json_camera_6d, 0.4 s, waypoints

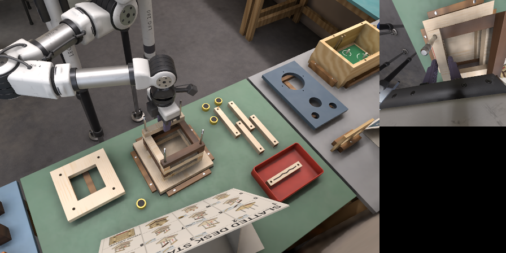R -80 -10 866, -6 56 83, 52 72 -45, 26. Base. Camera 841, 6 -56 -83
{"arm": {"position": [-0.080, -0.010, 0.866], "rotation": [0.850, -0.407, 0.334, 0.523, 0.724, -0.450], "gripper": 0.026}, "base": [0.000, 0.000, 0.000]}

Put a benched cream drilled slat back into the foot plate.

{"arm": {"position": [-0.080, -0.012, 0.863], "rotation": [0.851, -0.407, 0.332, 0.522, 0.723, -0.452], "gripper": 0.038}, "base": [0.000, 0.000, 0.000]}
